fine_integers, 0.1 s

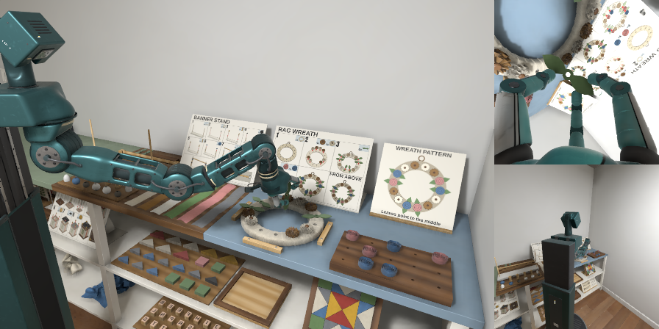R 753 113 1030, 53 64 -56, 29 48 83, 44, tips 0 -47 153, 25 15 157, -12 7 152. Base. Camera 557 -905 1535, 5 92 -38, 100 -5 0
75253,11292,103024,7426,23811,12291,4354,0,-4668,15290,2548,1471,15657,-1222,706,15244,0,0,0

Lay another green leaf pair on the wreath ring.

76353,9832,102573,11257,22187,12829,2882,0,-4680,15291,1913,1114,15484,-813,503,14981,-1,0,1
